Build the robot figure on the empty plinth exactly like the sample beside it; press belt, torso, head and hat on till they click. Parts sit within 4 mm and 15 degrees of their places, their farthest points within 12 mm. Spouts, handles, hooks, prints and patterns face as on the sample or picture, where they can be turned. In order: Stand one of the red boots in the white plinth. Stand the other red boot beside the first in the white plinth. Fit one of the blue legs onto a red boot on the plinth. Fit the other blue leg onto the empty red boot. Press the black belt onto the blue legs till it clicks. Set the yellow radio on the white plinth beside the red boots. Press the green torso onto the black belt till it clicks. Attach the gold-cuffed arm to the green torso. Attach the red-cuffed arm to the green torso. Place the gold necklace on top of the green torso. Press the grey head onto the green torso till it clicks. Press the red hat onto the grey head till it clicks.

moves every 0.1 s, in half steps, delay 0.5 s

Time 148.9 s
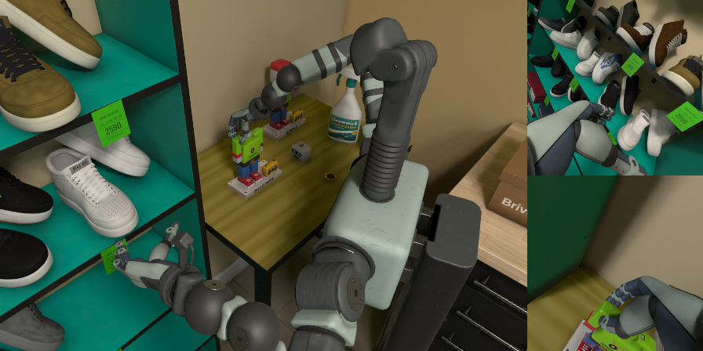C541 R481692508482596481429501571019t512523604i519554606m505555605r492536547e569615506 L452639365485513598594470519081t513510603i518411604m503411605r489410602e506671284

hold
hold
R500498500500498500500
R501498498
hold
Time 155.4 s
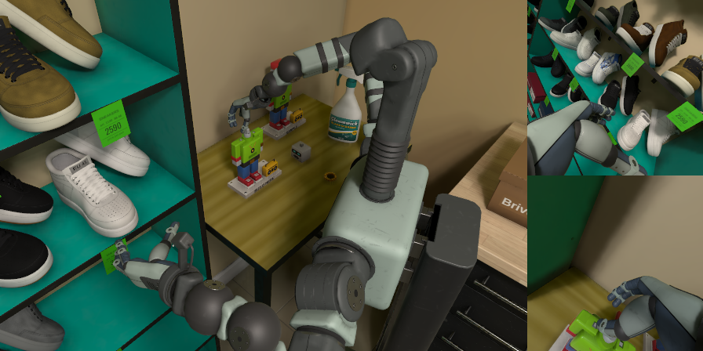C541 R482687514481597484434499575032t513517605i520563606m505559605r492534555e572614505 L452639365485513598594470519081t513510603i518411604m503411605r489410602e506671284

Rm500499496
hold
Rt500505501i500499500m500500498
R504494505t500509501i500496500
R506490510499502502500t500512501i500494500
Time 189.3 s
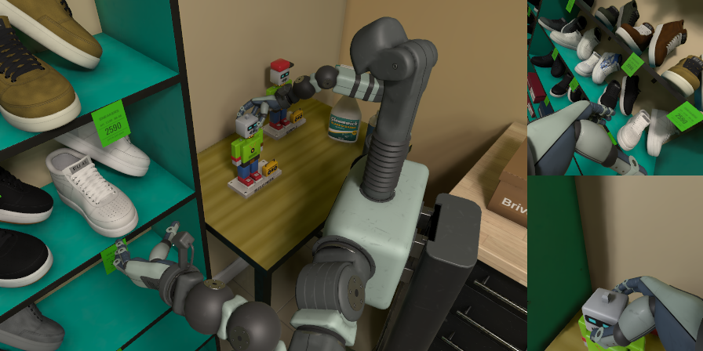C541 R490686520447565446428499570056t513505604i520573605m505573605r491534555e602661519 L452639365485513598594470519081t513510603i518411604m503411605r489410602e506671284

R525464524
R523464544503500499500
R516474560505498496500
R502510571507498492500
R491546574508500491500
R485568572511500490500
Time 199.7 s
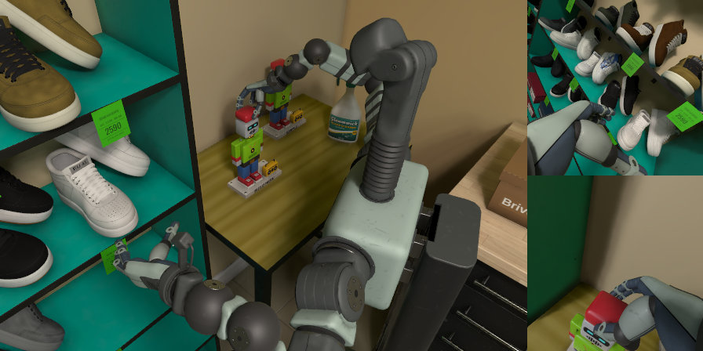C541 R490676519465587464428500570044t513512605i520568605m506568605r491536547e587652522 L452639365485513598594470519081t513510603i518411604m503411605r489410602e506671284

R503504499500500500500
hold
hold
R503508499
R503510499
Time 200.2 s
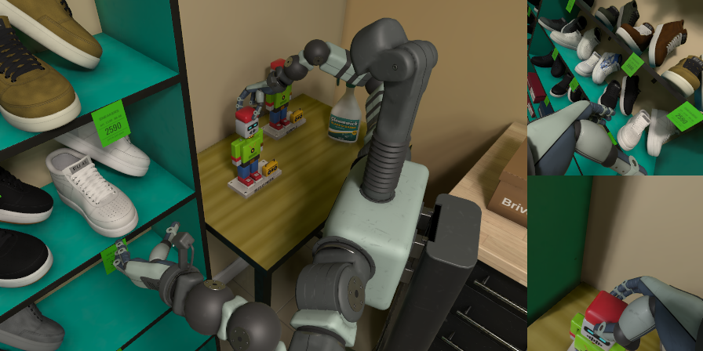C541 R490677519465586464428500570044t513512604i520568605m506568605r491536547e587652522 L452639365485513598594470519081t513510603i518411604m503411605r489410602e506671284

R504510500
hold
hold
R503512499
R503514499
hold
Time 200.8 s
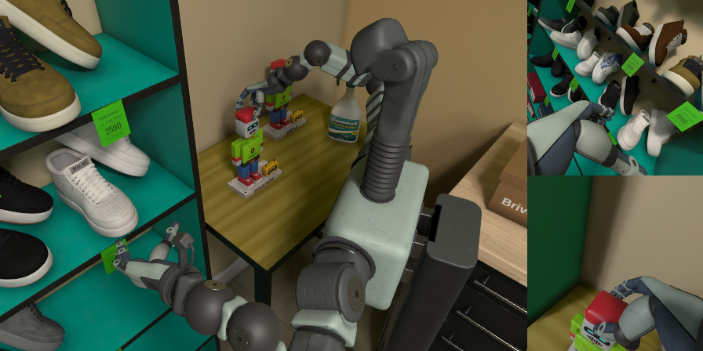C541 R490677519464586464428500570044t513512604i520568605m506568605r491536547e587653522 L452639365485513598594470519081t513510603i518411604m503411605r489410602e506671284

R504516500
hold
hold
hold
R503510499
R503506499
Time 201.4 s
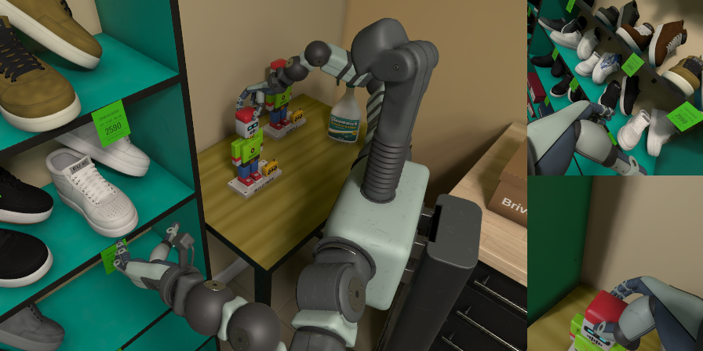C541 R490677519464586464428499570044t514512604i520568605m506568605r491536547e588653522 L452639365485513598594470519081t513510603i518411604m503411605r489410602e506671284

R503502499
R503498499
hold
hold
R503498499
hold
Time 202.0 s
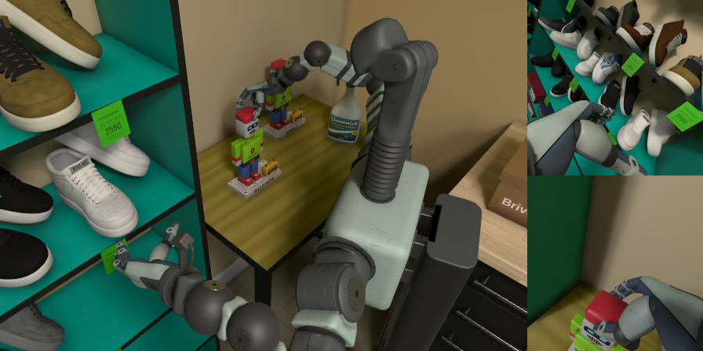C541 R490677519465586464428500570044t514512604i520568605m506568605r491536547e587653522 L452639365485513598594470519081t513510603i518411604m503411605r489410602e506671284

Rt500522496i499488499m499488498
Rt501500500i500500501m500499500
Rt500499500i500501500m500501500
hold
Rt500500499i500501500m500501500
Ri500501500
Rt500496500i500505500m500505500
Rt500492500i500507500m500508500r500499504
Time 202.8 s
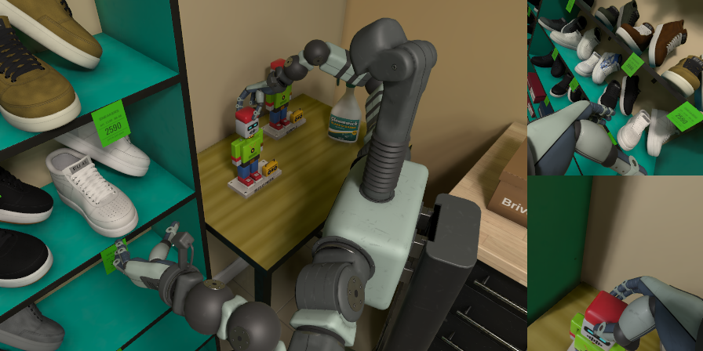C541 R490677519465586464428500570047t513510605i520569606m506569606r491536547e587652522 L452639365485513598594470519081t513510603i518411604m503411605r489410602e506671284

Rt500495501i500505500m500507500r500498505
Rt499499500i500502500m500502500r500498507
Ri500499500m500498500
Rt500502500i500498500m500497500r500500503
Ri500497500m500497500r500500502
Rt500501500
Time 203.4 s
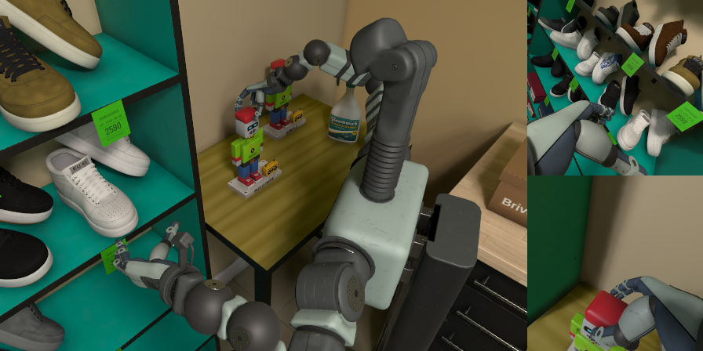C541 R490677519465586464428500570061t513503604i520576606m506577606r491535550e587652522 L452639365485513598594470519081t513510603i518411604m503411605r489410602e506671284

hold
R504496500t500498500i500502500m500502500
R505490503
R511478509
R518464513
R525446521
R532432528
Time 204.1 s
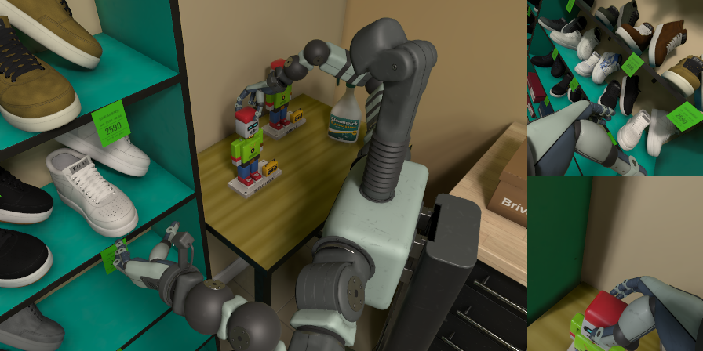C541 R490677519465586464428500570056t513505604i520573606m506574606r491533555e587652522 L452639365485513598594470519081t513510603i518411604m503411605r489410602e506671284

R535422532e501468494
R536420533e504454489
R534428529e509448484
R530440524e509452484
R521454519e505464487
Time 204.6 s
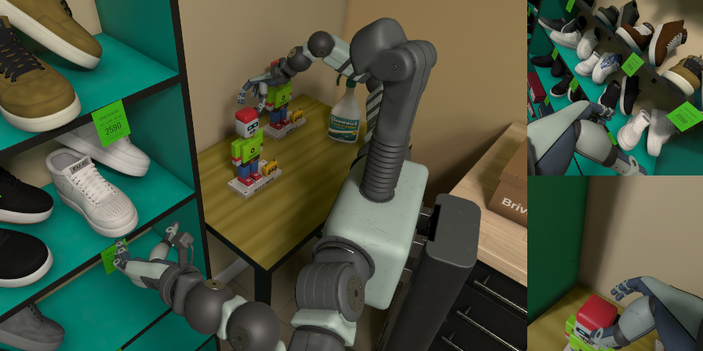C541 R493668523465586464428500570060t513503604i520575606m506576606r491533556e587649522 L452639365485513598594470519081t513510603i518411604m503411605r489410602e506671284

R513470513e504472489
R509484505
R504492500
hold
hold
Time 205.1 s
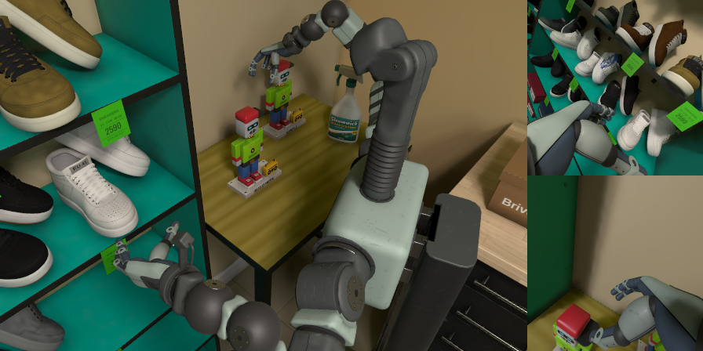C541 R501650531465586463428500569060t513503604i520575606m506576605r491533556e589638518 L452639365485513598594470519081t513510603i518411604m503411605r489410602e506671284

hold
hold
hold
hold
hold
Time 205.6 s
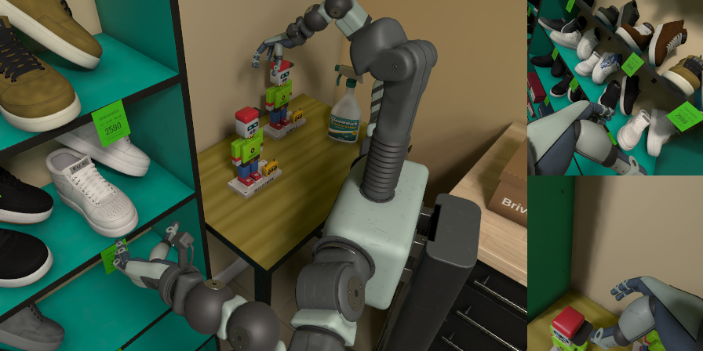C541 R502647532465586463428501569060t513503604i520575606m506576605r491533556e590636517 L452639365485513598594470519081t513510603i518411604m503411605r489410602e506671284

hold
hold
hold
hold
hold
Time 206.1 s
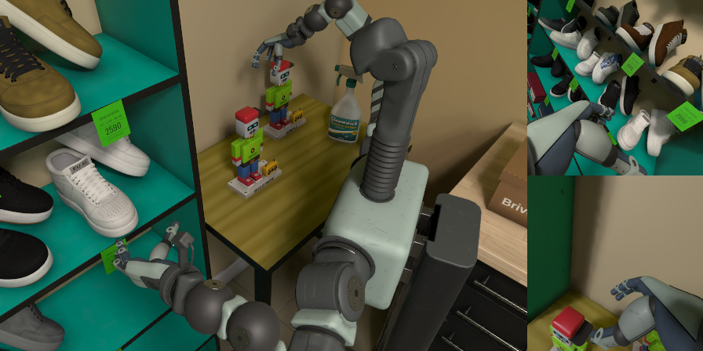C541 R502647532465586463428501569060t513503604i520575606m506576605r491533556e590636517 L452639365485513598594470519081t513510603i518411604m503411605r489410602e506671284

hold
R503498499
done
